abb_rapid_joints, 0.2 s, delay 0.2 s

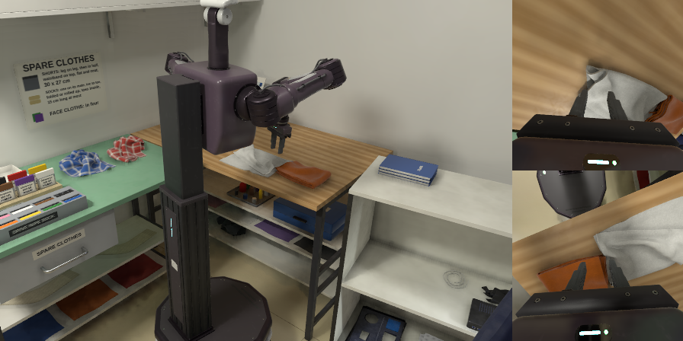R joints 106 5 -112 101 -60 12 10, 395 63 937, -2 10 -99, 6 99 10, 42. L joints 95 75 -110 102 -66 5 -33, 451 362 898, 8 -17 -98, 50 -85 19, 36. Torso joints 752. Base. Camera -772 -1220 1661, 57 70 -43, 78 -63 2
T_ROB_R: MoveAbsJ [105.8,5.1,-112.5,100.8,-60.5,11.9,9.8], vmax, fine, tool0;
T_ROB_R: g_MoveTo 42.3;
T_ROB_L: MoveAbsJ [95.4,75.1,-110.3,102.2,-66.0,4.6,-32.8], vmax, fine, tool0;
T_ROB_L: g_MoveTo 36.4;
Set_torso [751.7];
Set_base [0.0,0.0,0.0];

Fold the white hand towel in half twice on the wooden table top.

T_ROB_L: MoveAbsJ [94.6,76.8,-108.8,107.2,-67.9,0.1,-15.8], vmax, fine, tool0;
